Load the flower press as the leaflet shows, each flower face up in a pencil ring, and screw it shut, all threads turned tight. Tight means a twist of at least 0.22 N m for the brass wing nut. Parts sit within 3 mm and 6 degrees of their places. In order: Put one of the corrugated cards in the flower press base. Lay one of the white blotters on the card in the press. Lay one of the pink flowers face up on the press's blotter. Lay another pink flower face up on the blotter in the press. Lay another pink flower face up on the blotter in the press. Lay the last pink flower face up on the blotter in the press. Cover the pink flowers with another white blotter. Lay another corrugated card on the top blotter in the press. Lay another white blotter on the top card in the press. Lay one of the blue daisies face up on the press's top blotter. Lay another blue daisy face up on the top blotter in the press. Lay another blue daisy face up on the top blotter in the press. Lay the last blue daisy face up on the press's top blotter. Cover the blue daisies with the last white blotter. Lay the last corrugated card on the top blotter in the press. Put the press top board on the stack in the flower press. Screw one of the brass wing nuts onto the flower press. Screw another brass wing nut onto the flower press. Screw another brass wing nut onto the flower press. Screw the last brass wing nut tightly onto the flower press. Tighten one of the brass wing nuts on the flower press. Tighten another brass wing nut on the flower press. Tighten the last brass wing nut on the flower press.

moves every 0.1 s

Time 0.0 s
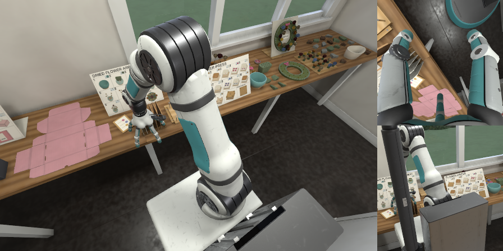C555 R446680367500600500414500449158t500410647i585472647m553573647r447573647l415472647e493544315

R501499500
Ri502499499l498499499
Ri510497495l490497495
R502499499i519494489l481494489
Ri518494489l482494489
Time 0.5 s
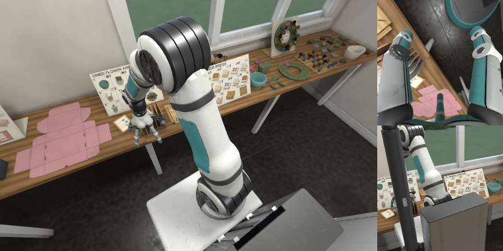C555 R446680367500600500414500449158t500410647i591470644m553573647r447573647l409470644e493544315

Ri516495489l484495489
Ri512496491l488496491
hold
hold
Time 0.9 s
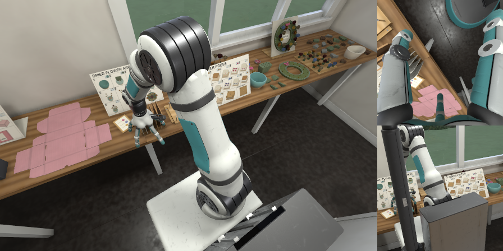C555 R446680367500600500414500449158t500410647i612464630m553573647r447573647l388464630e493544315

R501498499
R497489496t500504500m498497500r502497500
R490479491t500507500m496494500r504494500
R477477480t500510500m494492500r506492500
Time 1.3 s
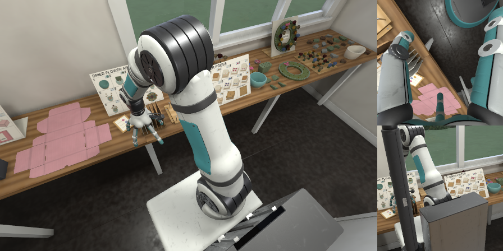C555 R444678365500600500414500449158t500412647i613463629m551571647r449571647l387463629e494542312

R465480470500501500500t500510500m494492500r506492500
R458486464500502500500t500509500m494492500r506492500
R456491461t500507500m494492500r506492500
R456496459499502501500t500505500m494491500r506491500
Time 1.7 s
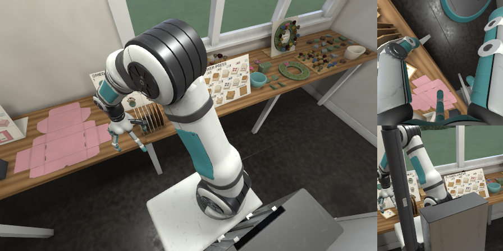C555 R426670351501600501413501450131t500426647i613463629m543559647r457559647l387463629e490542305

R457497458499502501500t500505500m494491500r506491500
R457498458499503501500t500506500m494491500r506491500
R456499459500503501500t500507500m493491500r507491500
R455499460500504500500t500508500m493491500r507491500
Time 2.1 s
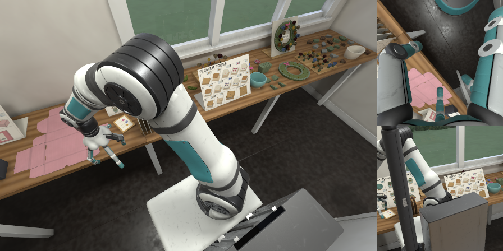C555 R406669333500600501411501454109t500433647i613463629m536548647r464548647l387463629e481545300

R454500461499505500500t500508500m493491500r507491500
R454500461499505501500t500508500m493491500r507491500
R456501461500505501500t500508500m493491500r507491500
R459503461500505501500t500509500m493490500r507490500
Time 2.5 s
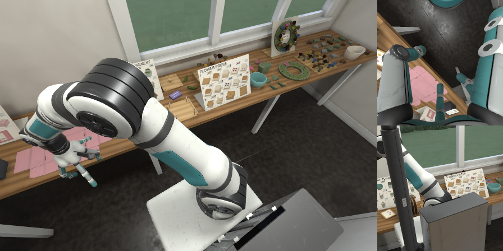C555 R386670316501600501408501461084t500443647i613463629m527538647r473538647l387463629e469551295

R464506464499505501500t500510500m493490500r507490500
R474509474499504501500t500510500m493490500r507490500
R485510484500503501500t500510500m493490500r507490500
R494506493t500511499m493490499r507490499
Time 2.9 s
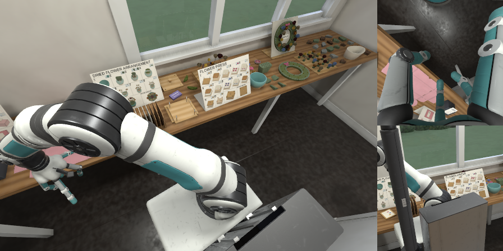C555 R374674304501600500406501467057t500456647i613463629m519526647r481526647l387463629e461559291

Rt500511499m493490499r507490499
R502499500t500511500m493491500r507491500
Rt500511500m493491500r507491500
Rt500511500m497496500r503496500
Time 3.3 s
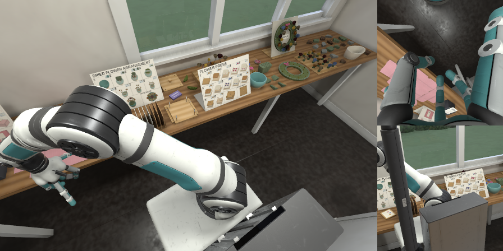C555 R373675304500600500406500467030t500470647i613463629m511516647r489516647l387463629e460559291

Rt500511500m497496499r503496499
R502498500t500511500
R503498499t500504499m498497499r502497499
R503498499t500509495i498501502m494491495r506491495l502501502
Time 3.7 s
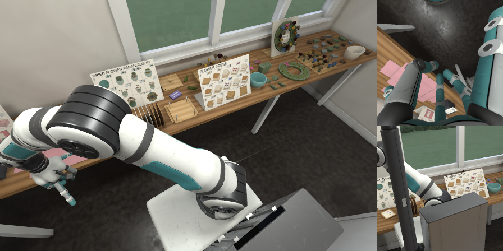C555 R373674304500600500406500467016t500481647i613463629m509512646r491512646l387463629e460559291

Rt500502500i500500499m500499500r500499500l500500499
Rt500502502i500500499l500500499
Ri501500499m501504502r499504502l499500499
Rt500504497i500500501m497497498r503497498l500500501 B500499501
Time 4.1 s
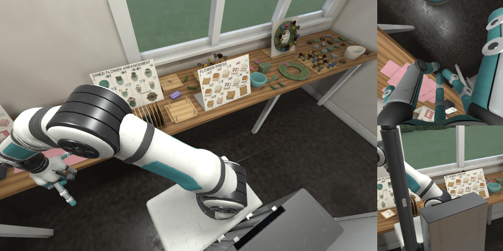C555 R373674304500600500406500467011t500485647i612464629m508510646r492510646l388464629e460559291

Rt500501500i501500500m500501501r500501501l499500500 B502495502
B504488504
B506482507
B507476509
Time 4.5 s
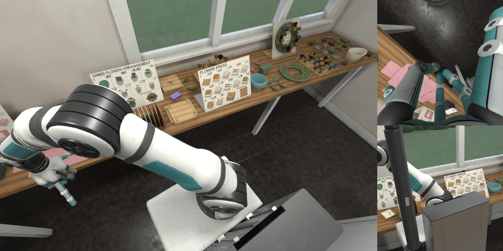C555 R374674304500600500406500467011t500486647i613463629m508511647r492511647l387463629e461558292

B509470511
B511465514
B514460516
B515455518
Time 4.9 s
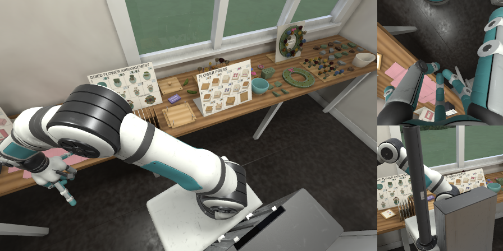C554 R374674304500600500406500467011t500486647i613463629m508511647r492511647l387463629e461558292

R501499501 B517451520
B518447521
B519442522
B520439524
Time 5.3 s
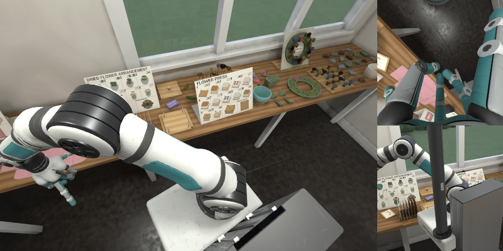C555 R374674304500600500406500467011t500486647i613463629m508511647r492511647l387463629e463558293

B521437525
B522435526
B523432527
B524431527
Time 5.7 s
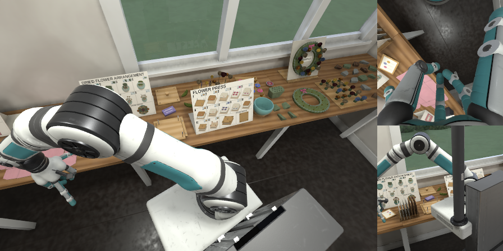C555 R373674304500600500406500467011t500486647i613463629m508511647r492511647l387463629e460559291

B524431527
B523431527
B523431528
B523432527
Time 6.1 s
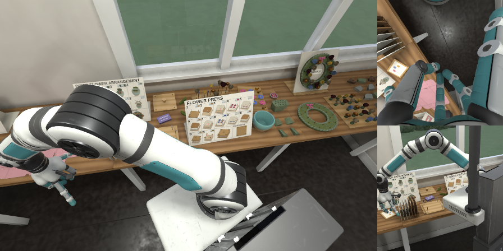C555 R373674304500600500406500467011t500486647i613463629m508511647r492511647l387463629e460559291

B523433526
B522435526
B521437525
B520441523
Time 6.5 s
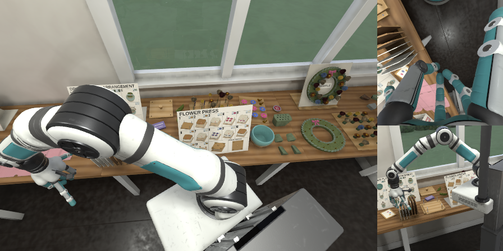C555 R373674304500600500406500467011t500486647i613463629m508511647r492511647l387463629e460559291

B519444522
B517448521
B516452519
B514457517
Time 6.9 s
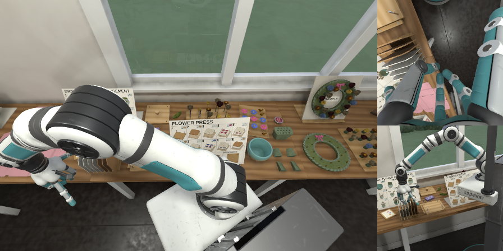C555 R373674303500600500406500467011t500486647i613463629m508511647r492511647l387463629e461559292

B512462515
B510467513
B509473511
B507479508
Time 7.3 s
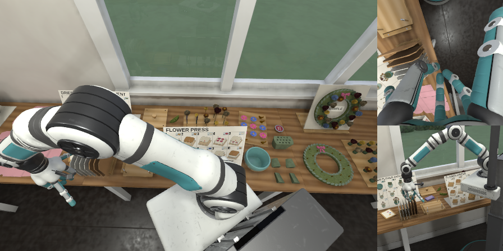C555 R373674303500600500406500467011t500486647i613463629m508511647r492511647l387463629e460559291

B505485506
B503491504
hold
hold
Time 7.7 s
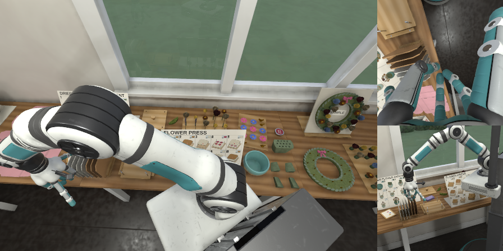C555 R373674303500600500406500467011t500486647i613463629m508511647r492511647l387463629e460559291

R502498501
R505491509500503500500
R508485520500506500500
R512486536500510500500
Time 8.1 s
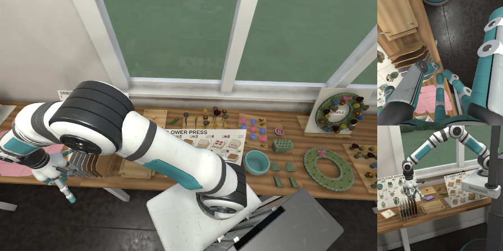C555 R375671308500600500404500471011t500486647i613463629m508511647r492511647l387463629e462557293

R516492549500513500500
R518499557500516501500
R518506557500516501500
R516520548500514500500
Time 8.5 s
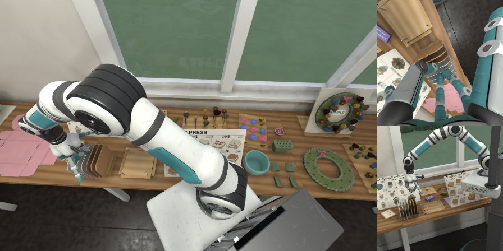C555 R381671331499600500400499493011t500486647i613463629m508511647r492511647l387463629e465556302

R513532536500510499500
R508534520501506500500
R504528507
R503515501
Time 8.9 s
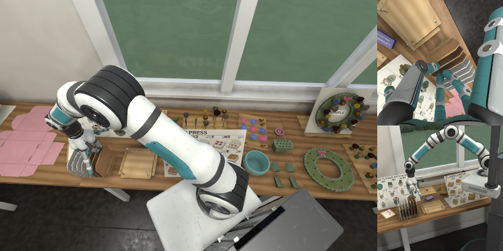C555 R385685341500600500400500503011t500486647i613463629m508511647r492511647l387463629e462562308

R502504500
hold
hold
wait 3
R501507499
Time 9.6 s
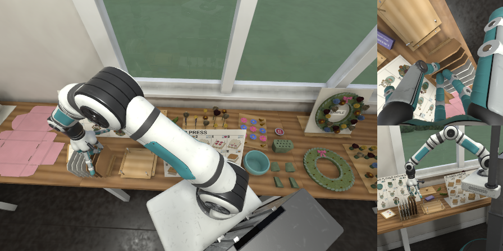C555 R385686341500600500400500503011t500486647i613463629m508511647r492511647l387463629e461563308

R501516499
R501521500
R501520500500500500500
R502519500
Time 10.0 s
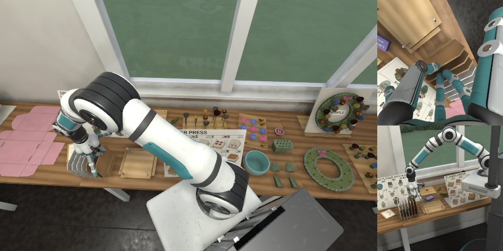C555 R385693341500600500400500503011t500486647i613463629m508511647r492511647l387463629e458567310

R502515500
R502508499
hold
hold
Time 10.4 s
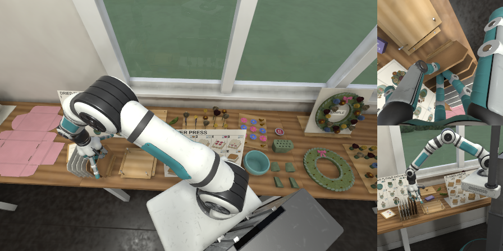C555 R385699341500600500400500503011t500486647i613463629m508511647r492511647l387463629e457570310

R501499500
Rt500502500m499498500r501498500
R502500500t500505500m497495500r503495500
Rt500505500
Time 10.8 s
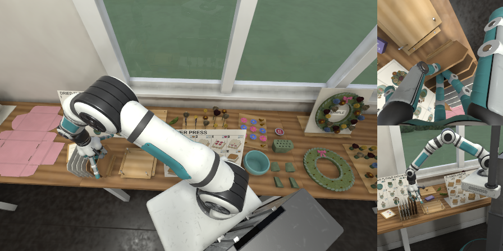C555 R385699341500600500400500503006t500489647i613463629m507509648r493509648l387463629e456570310

Rt500505500m496495500r504495500
Rt500501499m495495501r505495501
Rt500506496i499500501m495495496r505495496l501500501
R501497500t500511492i496501504m492491491r508491491l504501504
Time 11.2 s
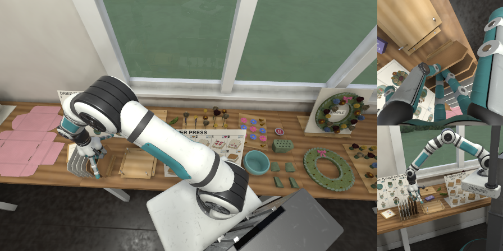C555 R385699341500600500400500503002t500490647i613464629m506506649r494506649l387464629e456570310

R501485500t500515490i493502506m490489488r510489488l507502507
R502471498t500513492i493502506m491490490r509490490l507502506
R507464493503497498500t500513493i494502505m490488491r509488491l507502506
R512465486507494495500i494502505l506502505
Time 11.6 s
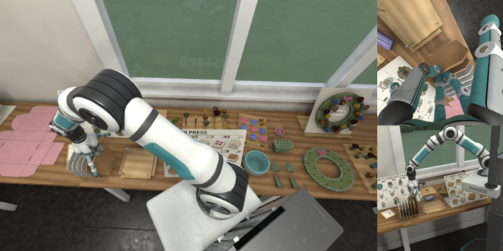C555 R386687339502600503400502500001t500492646i605466636m506507647r494507647l396466637e460564308

R521472469512491494500i494502505
R529480454515487493500
R536482448515485494500
R539483451514484496500
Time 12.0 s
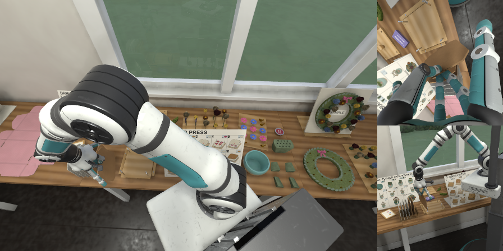C555 R399678321507597525402512482001t500492646i600467640m506507648r494507648l400468640e469552294

R543485460513481497500
R543489471512479496500r510488490l501500500
R537496485511478493500
R527503496510478489500
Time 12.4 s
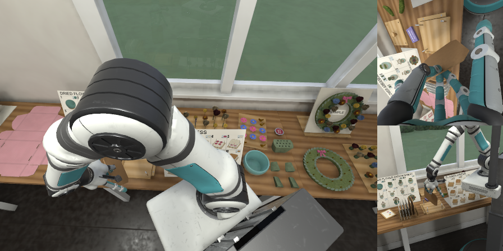C555 R415675312503590544414525455001t500492646i600468640m506507648r494507647l404469643e480542284

R517508504510479486500
R511511509511481483500
R507514510511483482500
R505516509511484481500
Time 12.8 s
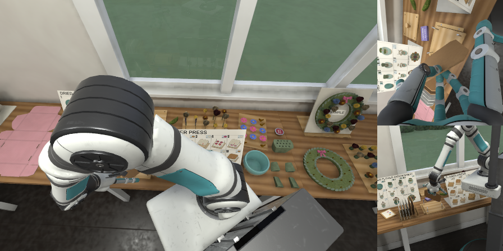C555 R419680315510580559439552440001t500492646i600468640m506507648r494507647l406469644e474546281

R503517507512485480500
R503518506513486480500
R503519505515487481500
R503521503516487482500
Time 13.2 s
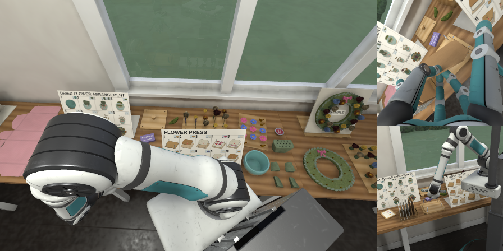C555 R420687318517565574467575442001t500492646i600468640m506507648r494507647l406469644e460558276

R505523502517487483500
R507525502517486485500
R510530503516486491500
R512534505513486497500
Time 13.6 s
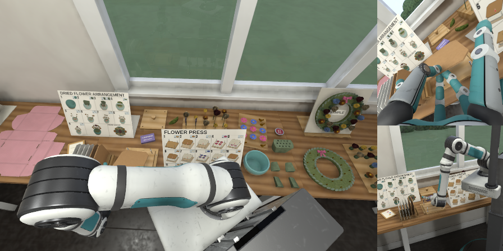C555 R423700320510538592497592462001t500492646i600468640m506507648r494507647l406469644e448576269

R509533506508491500500
R505528505m490488490r510489492
R502516503500499500500
hold
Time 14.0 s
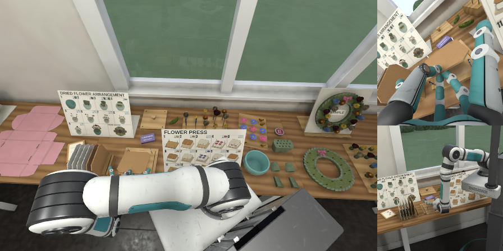C555 R425709322505534594499594466001t500493646i600468640m506507648r494507648l406469644e442588267

hold
hold
hold
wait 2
R501508506500500501500
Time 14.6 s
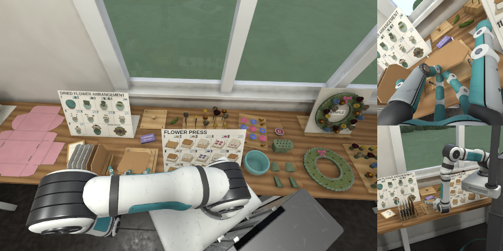C555 R424709322505534594499594466001t500493646i600468640m506507648r494507648l406469644e442588267

R502517511
R502521513500499501500
R501520512
R502518509
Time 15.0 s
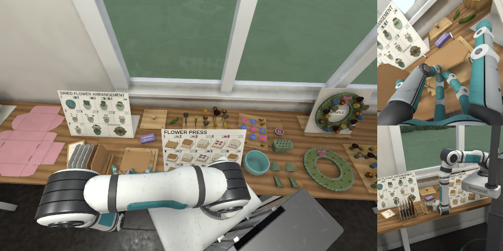C555 R425718327504534594498594466001t500493646i600468640m506507648r494507648l406469644e439595270

R501515506t500509495m492491493r508491493l496499497
R501509503t500503498m497497498r503497498l498500499
Rt500499500m500501500r500501500l499500500
hold
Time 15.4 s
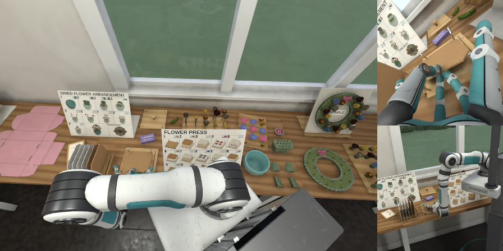C555 R425722329504534594498594466004t500491646i600468640m507508648r494508648l406469644e438600272

Rt500499500m500500499r499500500
Rm500500499r499500499
R501501500t500497500i503499498m502502499r498503499l496498497
R501507498t500495499m502503499r498504499
R501513495t500496500m502503500
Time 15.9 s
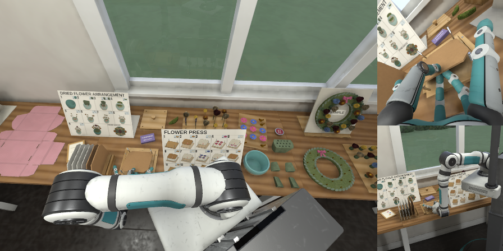C555 R425723328503534594498594466008t500489646i601467639m508510647r492510647l404469642e437601271

R501513492t500499500i502499498r499502500l498499499
R501509490l497499498
R501505489l499500499
R500501488i503499498l499500500
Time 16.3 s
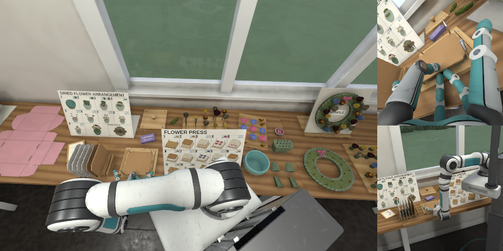C555 R425728324503534594498594466013t500487646i600467640m509512647r491512647l401467641e437606268

R500500486l497500498
R501500485i507498494l493498495
R501500490i508498494m499500500r501499500l492497494
Ri507498494m499499499l492497494
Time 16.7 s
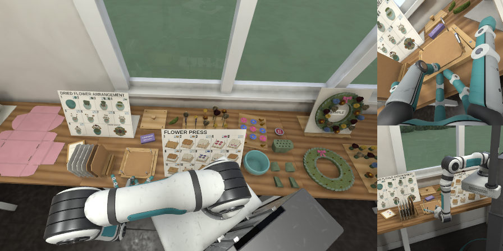C555 R424728319503534594498594466013t500487646i604466637m509512647r491512647l396466637e438606264

Rt500499500i507498494r501499499l492497493
Ri507498494l496499496
Rt500499501i506498494l496499497
Ri504499496l497499497
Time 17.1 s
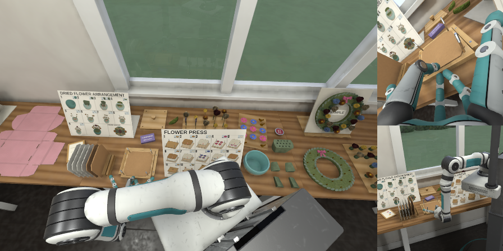C555 R424728319503534594498594466012t500486646i610464632m508511646r492511646l391464632e438606263

R500494496500501501500i503499497l497499497
R499484490500503502500
R495486486500509505500
R489500484500517509500
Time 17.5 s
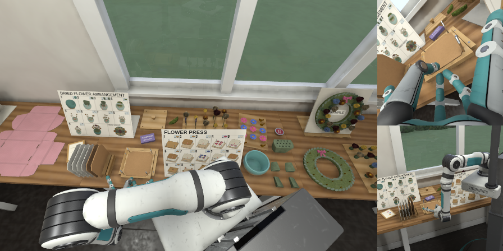C555 R423724315508535593492594466012t500486647i611464631m508511646r492511646l388463629e439603262

R484509486499522512500
R480507491497524512500
R478499496495524511500
R477492500494524511500
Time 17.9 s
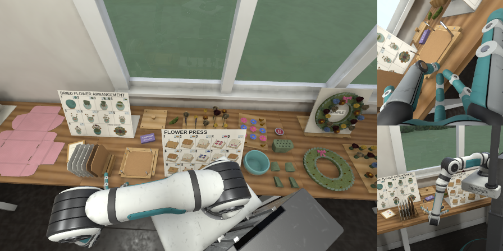C555 R416727310533541585465589470012t500486647i612464630m508511646r492511646l387463629e437608265

R477485503491523511500
R476479506489522510500
R477471507486521509500
R478464508483519509500
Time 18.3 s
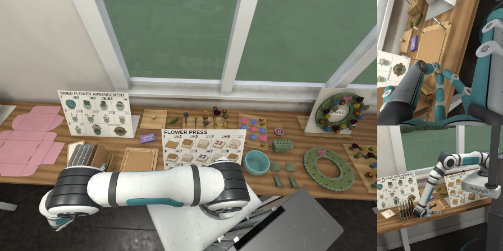C555 R407721311549557566445579473012t500486647i612464630m508511646r492511646l387463629e437601277

R478457508482517511500
R479452508481515512500
R476451510481514513500
R469453515483514514500
